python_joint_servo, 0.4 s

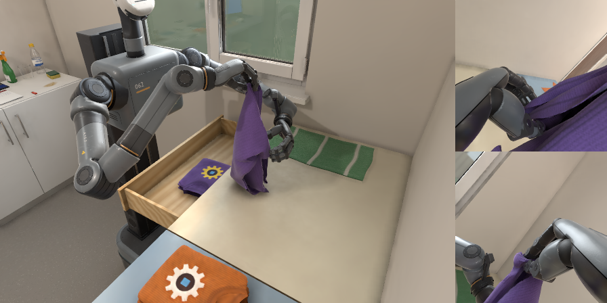R joints 46 42 -26 135 54 -49 25, 489 67 564, 34 63 -70, 33 61 72, 0, tips 14 38 123, 24 50 125, 6 52 125, -13 47 121. L joints 27 56 -26 112 108 -36 36, 568 63 365, -24 -93 -30, -97 25 0, 38, tips 17 -18 124, 26 -72 125, 6 -72 125, -15 -72 121. Torso joints 602. Base. Camera 957 -645 911, -51 65 -57, 80 61 -2
right.servo_j([0.806, 0.728, -0.462, 2.349, 0.937, -0.856, 0.430])
right.gripper.move(0.000)
right.move_thumb(0.014, 0.038, 0.123)
right.move_index(0.024, 0.050, 0.125)
right.move_middle(0.006, 0.052, 0.125)
right.move_ring(-0.013, 0.047, 0.121)
left.servo_j([0.467, 0.984, -0.447, 1.950, 1.884, -0.637, 0.624])
left.gripper.move(0.038)
left.move_thumb(0.017, -0.018, 0.124)
left.move_index(0.026, -0.072, 0.125)
left.move_middle(0.006, -0.072, 0.125)
left.move_ring(-0.015, -0.072, 0.121)
torso.move(0.602)
base.move(0.000, 0.000, 0.000)

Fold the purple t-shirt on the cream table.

right.move_thumb(0.023, 0.077, 0.102)
right.move_index(0.022, 0.025, 0.111)
right.move_middle(0.006, 0.039, 0.118)
left.servo_j([0.469, 0.984, -0.449, 1.952, 1.881, -0.634, 0.629])
left.gripper.move(0.023)
left.move_thumb(0.017, -0.025, 0.124)
left.move_index(0.025, -0.063, 0.125)
left.move_middle(0.006, -0.064, 0.125)
left.move_ring(-0.015, -0.065, 0.121)
